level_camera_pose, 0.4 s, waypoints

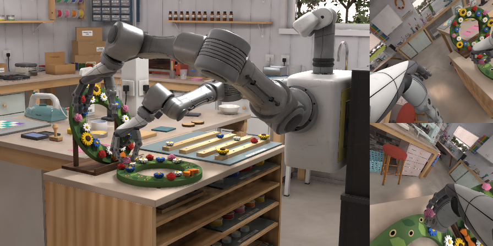R -190 477 1866, 0 100 0, -99 0 -10, 20, tips 16 33 134, 26 70 135, 6 69 135, -11 47 60. L -239 269 1594, 0 100 0, 84 0 -54, 104, tips 9 10 133, 25 -112 135, 6 -113 135, -11 -113 131. Base. Camera 1421, 0 19 98, 100 -1 0
R452619717500600500401500490020t500500500i500500500m500500500r500500500 L440567648500600500584500446104t500500500i500500500m500500500r500500500 B500500500

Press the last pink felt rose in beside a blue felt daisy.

R452621717500600500401500489006t500533486i498482494m500484493r500499500 L440567649500600500584500446104 B500501500
